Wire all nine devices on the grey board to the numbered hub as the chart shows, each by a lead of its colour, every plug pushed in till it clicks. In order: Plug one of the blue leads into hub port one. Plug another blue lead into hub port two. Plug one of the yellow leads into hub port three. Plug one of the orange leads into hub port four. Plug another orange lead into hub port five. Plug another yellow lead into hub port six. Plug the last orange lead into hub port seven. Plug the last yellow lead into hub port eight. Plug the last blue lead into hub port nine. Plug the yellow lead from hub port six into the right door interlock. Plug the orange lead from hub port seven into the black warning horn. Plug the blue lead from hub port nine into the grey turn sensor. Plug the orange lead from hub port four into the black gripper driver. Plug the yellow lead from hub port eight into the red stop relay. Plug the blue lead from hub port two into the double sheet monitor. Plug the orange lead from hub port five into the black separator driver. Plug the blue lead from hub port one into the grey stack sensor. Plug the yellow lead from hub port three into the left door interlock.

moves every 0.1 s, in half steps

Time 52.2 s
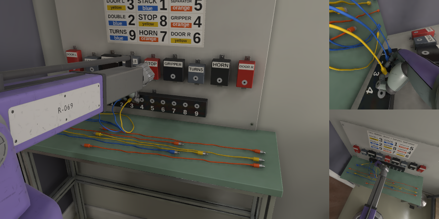C526 R461621527516582555406495534006t518529605i518566605m507534579r491530574l482532565e473574469

R503478461500504500500m500502507r500501503l500501502
R509476439500516500500m500501503r500501503l500501502
R518480432500528500500m500501503r500501503l500501505
R530488441501536498500
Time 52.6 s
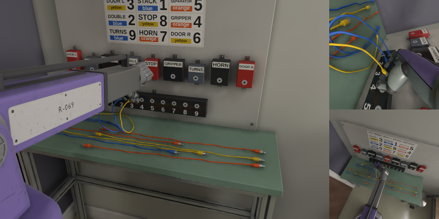C526 R463617516521582553410495544007t518529604i518566605m506536586r491531577l482532568e471570456

R538496452499538497500
R542500453499540497500
R543502450499542497500
R545502446499542497500
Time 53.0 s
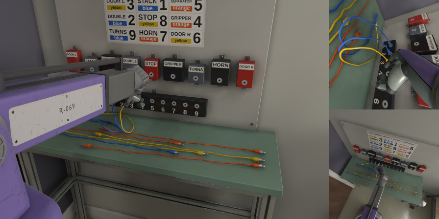C526 R472617506536582544426497567007t518529604i518566605m506536587r492531578l482532571e468570444

R547502445499540497500
R549504445499540497500
R553504447499542497500
R556502450499542497500
